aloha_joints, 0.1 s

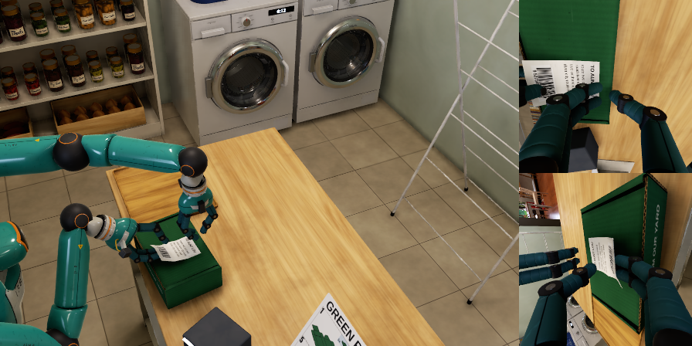R joints 42 -5 -31 116 -23 -109 -150, 486 -16 970, 74 -7 -67, -67 -5 -74, 26, tips 0 -22 146, 12 21 146, -12 22 146. L joints 104 11 -73 28 91 -92 -136, 595 -13 978, -1 0 -100, 100 10 -1, 9, tips 0 14 145, 12 -12 146, -12 -13 146. Torso joints 478. Base. Camera 334 -995 2044, 31 69 -65, 91 -40 0
[1.813, 0.188, -1.275, 0.494, 1.597, -1.602, -2.370, 0.07, 0.000, 0.014, 0.145, 0.012, -0.012, 0.146, -0.012, -0.013, 0.146, 0.725, -0.090, -0.542, 2.027, -0.410, -1.897, -2.624, 0.21, 0.000, -0.022, 0.146, 0.012, 0.021, 0.146, -0.012, 0.022, 0.146, 0.478, 0.000, 0.000, 0.000]

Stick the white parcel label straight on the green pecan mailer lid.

[1.818, 0.177, -1.274, 0.470, 1.597, -1.605, -2.384, 0.08, 0.000, 0.014, 0.145, 0.012, -0.013, 0.146, -0.012, -0.013, 0.146, 0.797, -0.127, -0.452, 1.946, -0.346, -1.977, -2.660, 0.27, 0.000, -0.026, 0.146, 0.012, 0.025, 0.146, -0.012, 0.029, 0.146, 0.478, 0.000, 0.000, 0.000]
